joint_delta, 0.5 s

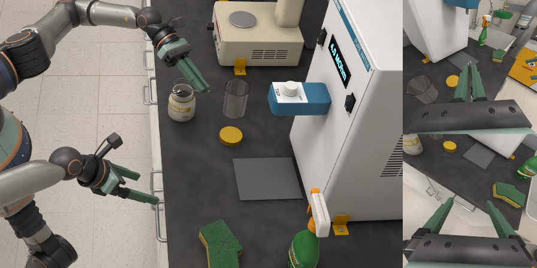R joints 105 0 -104 86 -98 35 22, 461 212 103, 32 65 -69, 94 -31 13, 80. L joints 114 125 -96 119 -77 43 -7, 388 505 182, 92 -12 -38, -5 -98 18, 8. Torso joints 318. Camera 981 -353 1099, -39 57 -72, 77 63 9

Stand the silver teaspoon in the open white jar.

R501500501500501501499500 L702593427406751610131492 T499
